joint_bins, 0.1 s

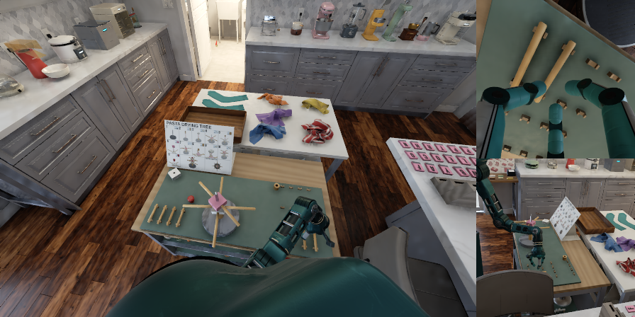R joints 77 18 75 -34 -72 -118, 124 -446 90, 0 0 -100, 70 72 0, 28, tips 0 -22 152, 20 11 153, -20 11 153. Torso joints 748. Base. Head -35 50. Camera 93 -44 908, 53 -37 -77, -57 -82 0

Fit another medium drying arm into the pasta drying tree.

128 128 126 128 129 129 48 128 128 128 128 128 128 128 128 128 128 128 128 128 128 128
